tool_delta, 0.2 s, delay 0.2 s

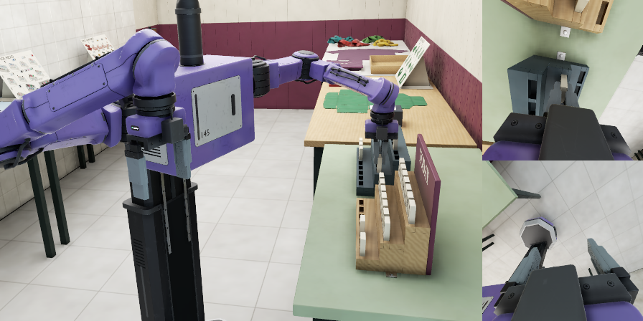R -148 318 786, 0 100 0, -58 0 -81, 94. L 408 534 1430, 0 100 0, -98 0 22, 11. Base. Camera 648, -1 34 94, 100 4 0

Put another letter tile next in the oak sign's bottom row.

R500500500 L541509435500500500489 B500500500
